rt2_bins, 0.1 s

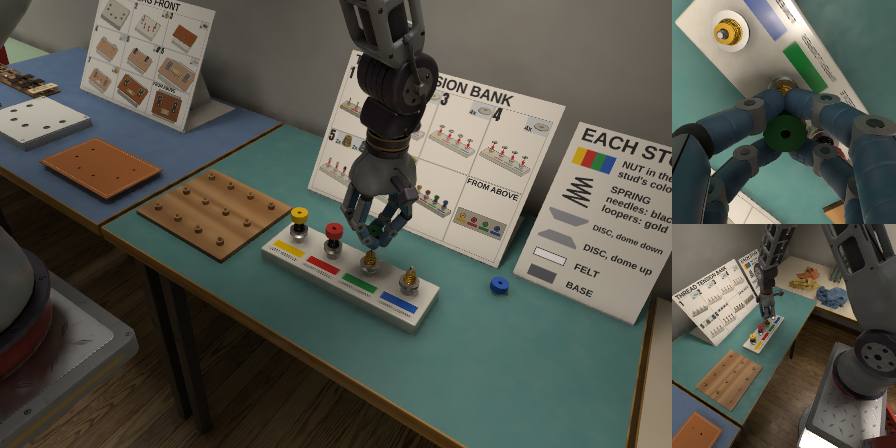R 644 -192 113, 0 0 -100, -81 59 0, 0, tips 19 -6 146, 18 8 146, -18 9 145, -18 -9 146. Base. Camera 120 -429 575, 68 40 -62, 55 -84 6

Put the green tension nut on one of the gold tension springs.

0 128 128 126 128 128 128 255 128 128 128 128 128 128 128 128 128 128 128 128 128 128 128
